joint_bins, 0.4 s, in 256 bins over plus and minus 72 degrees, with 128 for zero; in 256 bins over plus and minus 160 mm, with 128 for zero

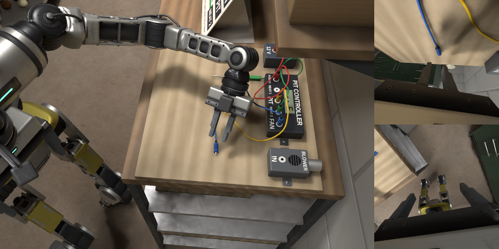R joints 137 34 -97 106 -47 98 -107, 325 -107 1193, 0 0 -100, 0 -100 0, 110. L joints 53 47 -39 74 98 -92 108, 510 249 938, 0 -64 -77, 100 0 0, 26. Torso joints 408. Base. Camera 667 -175 1667, -28 48 -83, 89 45 -4

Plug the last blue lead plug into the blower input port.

128 128 128 128 128 128 128 255 111 141 130 154 119 160 167 60 129 128 128 128
